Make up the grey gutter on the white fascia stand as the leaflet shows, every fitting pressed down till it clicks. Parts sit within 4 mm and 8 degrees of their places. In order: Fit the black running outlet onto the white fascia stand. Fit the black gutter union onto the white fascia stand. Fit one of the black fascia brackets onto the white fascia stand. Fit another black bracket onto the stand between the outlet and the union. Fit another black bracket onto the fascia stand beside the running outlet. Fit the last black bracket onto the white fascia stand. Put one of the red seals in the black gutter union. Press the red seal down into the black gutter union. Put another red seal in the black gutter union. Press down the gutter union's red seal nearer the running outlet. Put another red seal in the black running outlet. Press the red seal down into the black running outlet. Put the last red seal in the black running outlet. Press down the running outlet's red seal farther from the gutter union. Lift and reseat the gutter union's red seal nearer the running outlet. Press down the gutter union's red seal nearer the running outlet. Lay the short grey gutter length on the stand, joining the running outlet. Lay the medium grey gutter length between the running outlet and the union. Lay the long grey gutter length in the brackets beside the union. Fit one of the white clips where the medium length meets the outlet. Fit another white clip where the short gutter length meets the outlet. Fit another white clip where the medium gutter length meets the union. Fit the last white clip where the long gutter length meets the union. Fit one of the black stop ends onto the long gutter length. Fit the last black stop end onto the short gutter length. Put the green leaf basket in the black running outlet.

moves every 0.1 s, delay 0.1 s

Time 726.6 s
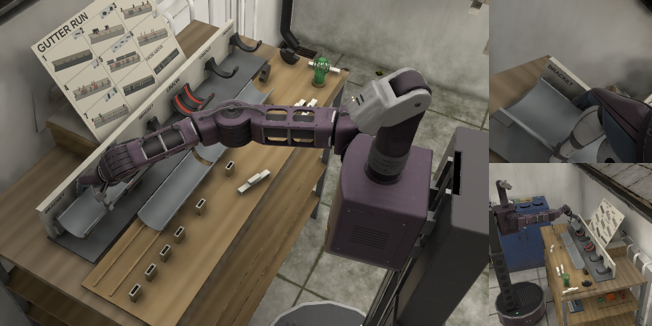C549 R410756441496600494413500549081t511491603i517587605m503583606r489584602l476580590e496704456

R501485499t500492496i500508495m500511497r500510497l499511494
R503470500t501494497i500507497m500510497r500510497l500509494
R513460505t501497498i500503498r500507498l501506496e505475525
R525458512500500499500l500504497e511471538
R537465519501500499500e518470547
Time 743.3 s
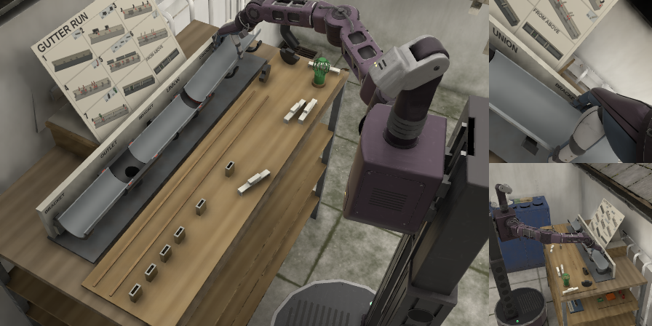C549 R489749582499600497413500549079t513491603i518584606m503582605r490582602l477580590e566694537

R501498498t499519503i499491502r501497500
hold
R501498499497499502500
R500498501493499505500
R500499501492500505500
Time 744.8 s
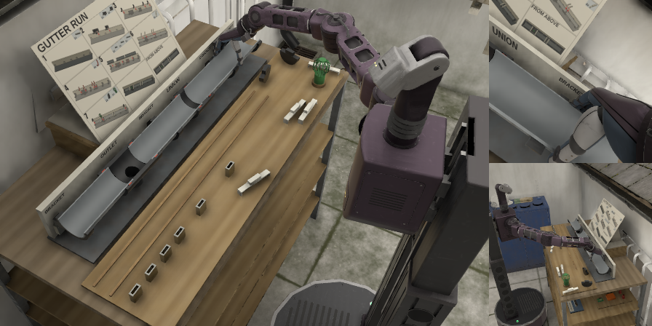C549 R489756583493599488413500549080t512491603i517584606m503582605r490582602l476580590e564699537

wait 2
R500501498t500509502i500496501m500498500r500498500
Rt500499500i500501500m500499500r500499500
Rt500498500i500502499m500502500r500502500l500502499
R501498499t500497499i500504498m500505500r500504500l500504498
R501486499t500495498i500511495m500511498r500512498l500510494
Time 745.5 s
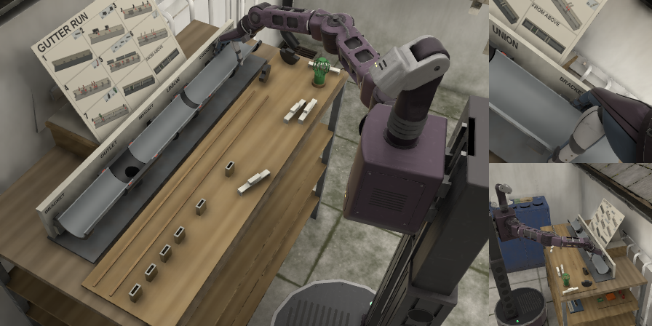C549 R489756583493599488413500549081t512487602i517585605m504583606r490583602l477581589e564699537

R503473499t500496498i501514493r500510498
R512466499500500500500t500498499i501509496m500506498l499508495
R521466501i501502499l499505497e523484504
R523474502t500501500i500499500m500501499l499505496e522487504
R521485502l499503498
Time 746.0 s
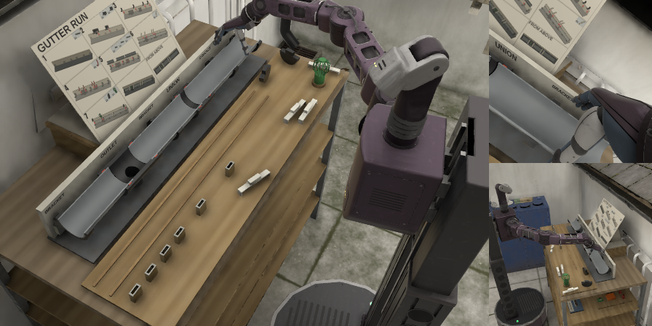C549 R493744583493599488413500549081t512484601i518593603m504593604r490594600l477589585e570694538

R513494501l500502498
hold
hold
Rl499503498
hold
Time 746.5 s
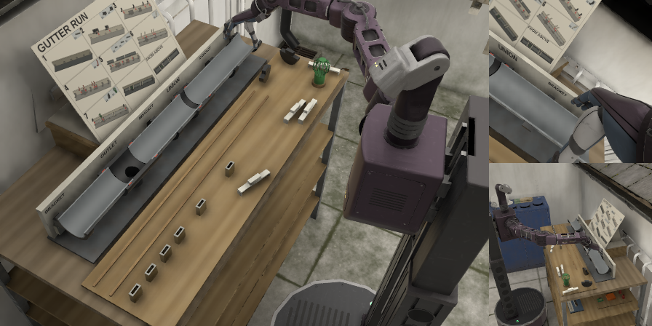C549 R499740584493599488413500549081t512485601i517590604m504594603r490594600l477590584e576692539

hold
Rt500501500m500499500
Rt501501501i499502499m500487501r500494501l500499501
Rt500502502i497501500m500460491r500468499l501482508
Rt500503502i496500500m501449471r501444478l505454503
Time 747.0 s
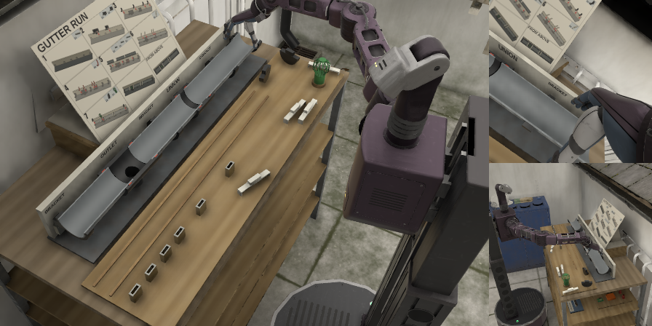C549 R499740584493599488413500549081t513485601i517590604m504585604r490590601l476592583e576692539

Rt500504502i497499500m502460460r501451460l506443479
Rr501474459l504460461
Rr501494475l502485468
Rm500499496l500500484
Rr500500497l501500497
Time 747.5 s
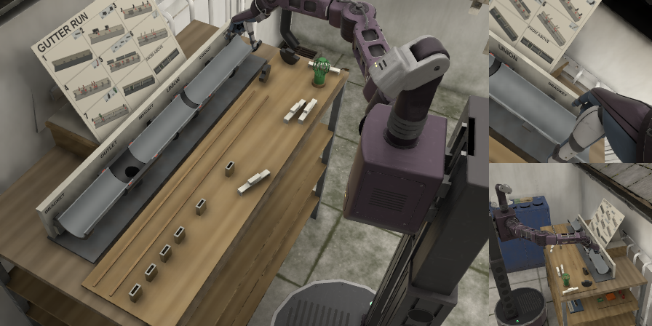C549 R499740584493599488413500549060t513490603i513587605m505537563r491533557l482533553e576692539

Rm500500499r500500499l501500498
R507498499t500516501i500488501l500500498
R519496501501499499500l500500498
R533496504502498499500t500514500i500488500l500500499
R545500506502498499500t500501500i499500500
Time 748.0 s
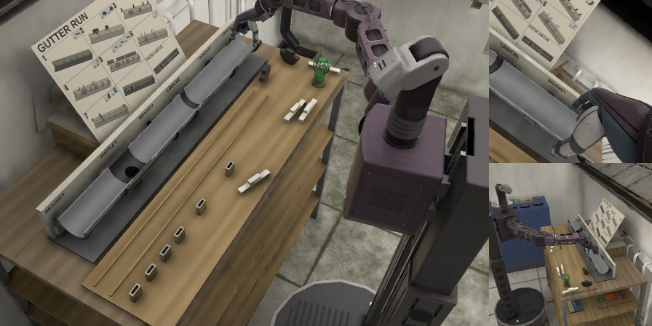C549 R504739585494599489412500548040t513504605i513576606m505537562r491533556l482533550e579692539

R551505507502498499500t500509500i500491500m500500499r500500499l500500499
R552507506503497499500t500506500i500497500m500499500r500501500l501500500
R552509506503497498500t500514499i500489499m500500498r500501498l500500499
R550510507502498498500t500499500i500500499m500500501r500500501l500500501
R550512507502498499500t500495500i500502500
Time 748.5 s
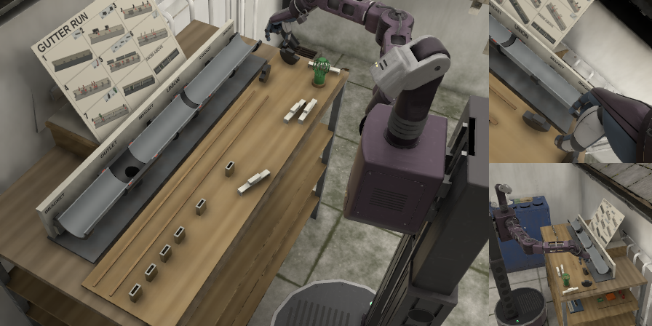C549 R531743589497600493410500544024t513515604i513567605m505536561r491534555l482533549e600696538

R550514506502497499500t500493500m500500501r500500501e529510489
R550516507503497498500e526510490
R547518507503498499500e522510490
R546521506502498499500
R542525505502498499500
